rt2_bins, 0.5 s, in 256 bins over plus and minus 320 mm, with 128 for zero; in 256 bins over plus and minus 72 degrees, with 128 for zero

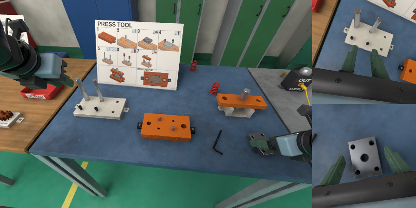R 478 -334 31, 51 17 -85, 31 -95 0, 80. L 493 323 206, 54 8 -84, 15 -99 1, 28. Base. Head 7 46. Camera 196 10 457, 69 8 -72, 12 -99 0

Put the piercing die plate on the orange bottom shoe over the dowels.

0 128 128 124 128 128 127 162 128 128 128 128 128 128 191 128 128 128 128 128
